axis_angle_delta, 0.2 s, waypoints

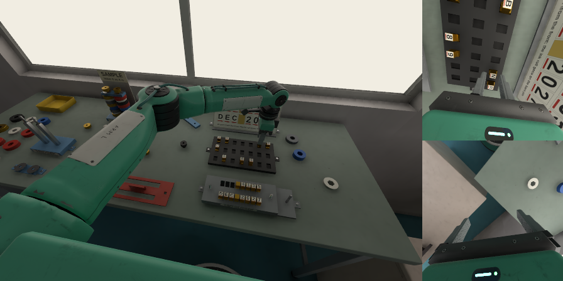R 428 -549 231, -1 -1 -100, 58 81 -1, 110. L 658 -112 62, -1 1 -100, 100 -1 -1, 30. Base. Camera 135 10 563, 69 12 -72, 17 -99 0

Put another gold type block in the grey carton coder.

right position: 0.0 0.0 0.0
left position: 0.2 -0.1 -2.1; rotation: -0.35 -0.93 -0.03 0.5
base: 0.0 0.0 0.0
